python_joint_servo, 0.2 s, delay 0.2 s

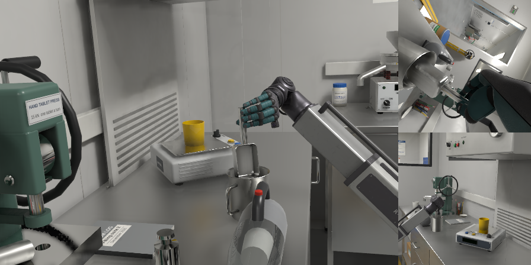R joints 68 130 189 92 -103 -131, 441 -379 1096, 98 -8 -19, 9 99 5, 12, tips 16 34 122, 22 61 122, 4 60 123, -13 59 120, -27 57 108. Torso joints 212. Camera 1062 494 1315, -48 -85 -22, -86 50 -6
arm.servo_j([1.190, 2.271, 0.189, 1.597, -1.796, -2.291])
arm.gripper.move(0.012)
arm.move_thumb(0.016, 0.034, 0.122)
arm.move_index(0.022, 0.061, 0.122)
arm.move_middle(0.004, 0.060, 0.123)
arm.move_ring(-0.013, 0.059, 0.120)
arm.move_little(-0.027, 0.057, 0.108)
torso.move(0.212)

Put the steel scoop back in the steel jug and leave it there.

arm.servo_j([1.151, 2.289, 0.170, 1.472, -1.842, -2.408])
arm.gripper.move(0.000)
arm.move_thumb(0.015, 0.056, 0.113)
arm.move_index(0.021, 0.048, 0.119)
arm.move_middle(0.005, 0.053, 0.119)
arm.move_ring(-0.012, 0.054, 0.118)
